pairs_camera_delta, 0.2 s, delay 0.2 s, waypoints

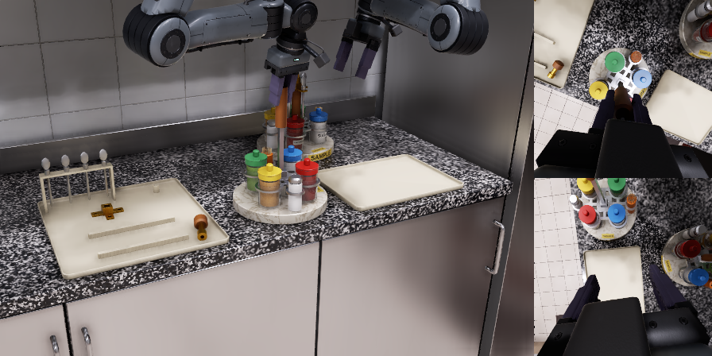R 212 -276 1599, -32 93 19, -52 -34 79, 80. L 32 -189 1473, -16 81 56, 75 -26 61, 27. Base. Camera 1522, 1 -92 -39

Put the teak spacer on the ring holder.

L: position x=+0 y=+37 z=+16 grip=-9 | base forward=+0 left=+0 turn_left=+0.0
